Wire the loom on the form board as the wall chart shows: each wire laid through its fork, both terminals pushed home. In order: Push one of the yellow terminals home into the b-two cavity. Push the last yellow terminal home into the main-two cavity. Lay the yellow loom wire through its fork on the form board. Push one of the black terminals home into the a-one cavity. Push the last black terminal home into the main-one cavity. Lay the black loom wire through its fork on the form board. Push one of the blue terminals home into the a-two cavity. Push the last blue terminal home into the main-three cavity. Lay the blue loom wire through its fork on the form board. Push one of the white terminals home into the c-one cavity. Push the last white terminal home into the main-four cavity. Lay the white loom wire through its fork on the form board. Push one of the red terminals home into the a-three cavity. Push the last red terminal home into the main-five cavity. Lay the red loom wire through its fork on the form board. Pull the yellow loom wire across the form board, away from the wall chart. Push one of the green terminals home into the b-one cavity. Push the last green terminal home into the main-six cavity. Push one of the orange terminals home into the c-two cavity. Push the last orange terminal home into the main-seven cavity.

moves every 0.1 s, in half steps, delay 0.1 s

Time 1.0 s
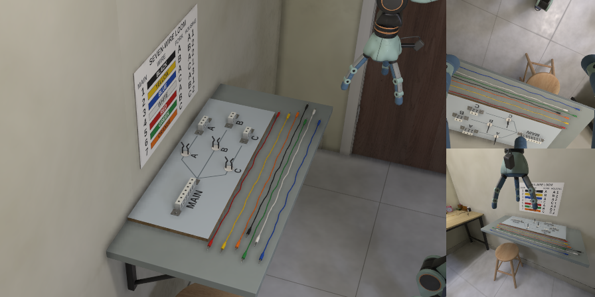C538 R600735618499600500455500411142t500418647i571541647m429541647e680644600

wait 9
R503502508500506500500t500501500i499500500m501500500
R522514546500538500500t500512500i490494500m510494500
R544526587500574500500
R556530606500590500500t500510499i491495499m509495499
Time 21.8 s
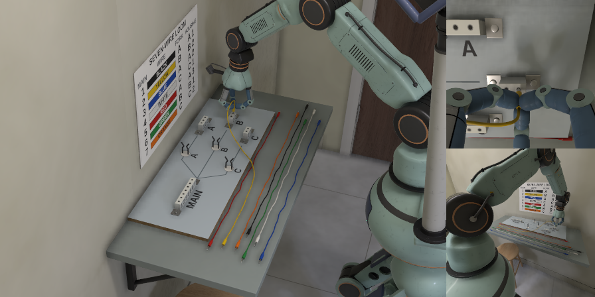C538 R509803690493600503576504565003t500490632i507503631m492506633e564690640

hold
hold
hold
hold
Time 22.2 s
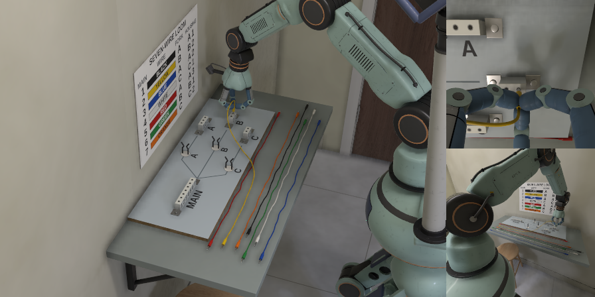C538 R509803690493600503576504565003t500490632i507503631m492506633e564690640

hold
hold
R497512499t500506496i493497495m509494493
R496520501t500511492i487493490m515490487
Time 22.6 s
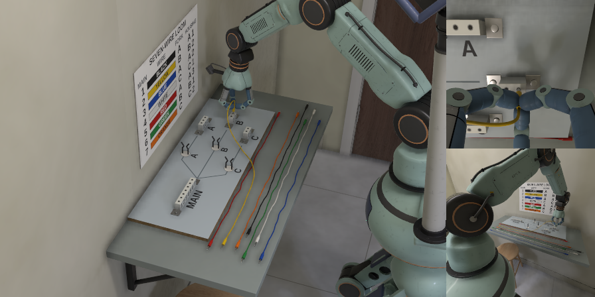C538 R509803690493600503576504565003t500490632i507503631m492506633e564690640

R496526501t500516488i482490483m520487480
R497528499
R500526500
R500518500
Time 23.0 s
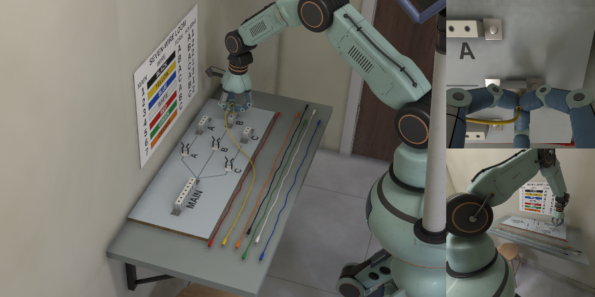C538 R509805690492600503576504565003t500490632i507503631m492506632e563692640

hold
hold
hold
hold
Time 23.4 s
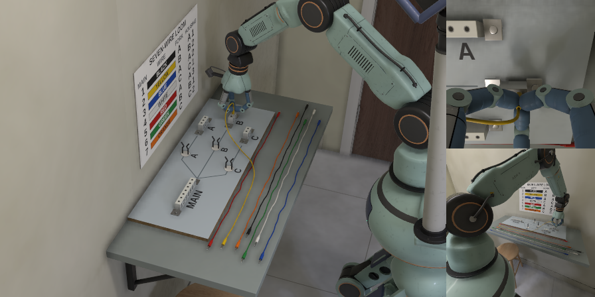C538 R509805690492600503576504565003t500490632i507503631m492506632e563692640

R500516500
R500506500
R500498500
R500496500
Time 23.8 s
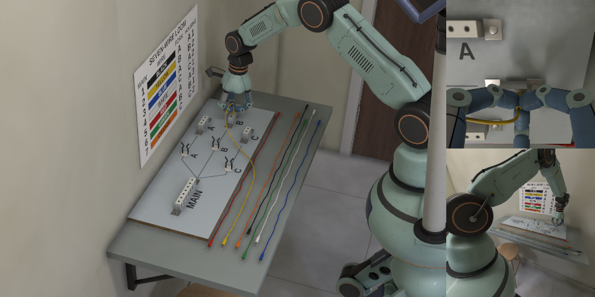C538 R509805690493600503576504565003t500490632i507503631m492506632e563691640

hold
Rt500516487i481490482m521486479
hold
Rm521486480
